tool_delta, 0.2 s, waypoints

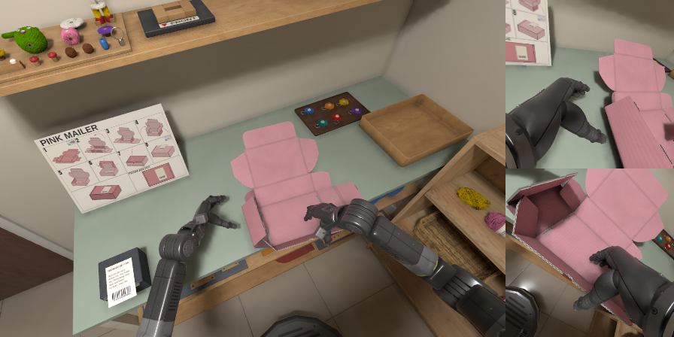R 179 773 315, -1 98 -17, -44 15 88, 94, tips 15 -8 124, 21 102 126, 4 101 126, -12 101 122, -27 99 105. L -118 737 369, 71 64 30, 40 -2 -92, 96, tips 15 10 123, 21 -104 125, 4 -104 125, -13 -105 121, -28 -103 103. Base. Camera 1640, -4 80 60, 100 4 0

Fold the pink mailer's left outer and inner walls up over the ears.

R500502501503500502499t500500501i500500500m500501500r500500500l499502499 L499494503498500502499t500500500i500500500m500500500r500500500l500500500 B500500500
